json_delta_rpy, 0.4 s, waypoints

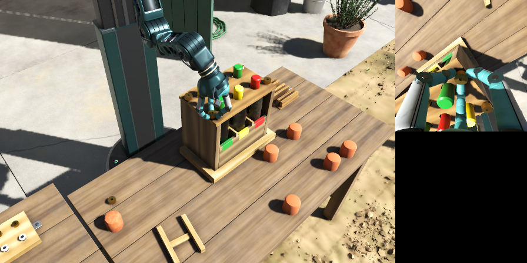R 540 40 291, 0 0 -100, -81 -58 -1, 24, tips 0 -20 151, 17 10 151, -17 10 152. Base. Camera 1212 -408 1037, -60 35 -72, 51 86 0

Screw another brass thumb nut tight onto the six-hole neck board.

{"arm": {"position": {"x": -0.4, "y": 0.3, "z": 0.4}, "rotation": {"roll": -0.3, "pitch": 0.2, "yaw": 36.5}, "grip": 0.18, "thumb": {"thumb_x": 0.0, "thumb_y": -0.6, "thumb_z": -0.4}, "index": {"index_x": 2.3, "index_y": 1.0, "index_z": 0.7}, "middle": {"middle_x": -1.3, "middle_y": 0.2, "middle_z": 0.1}}, "base": {"forward": -0.1, "left": 0.0, "turn_left": 0.0}}
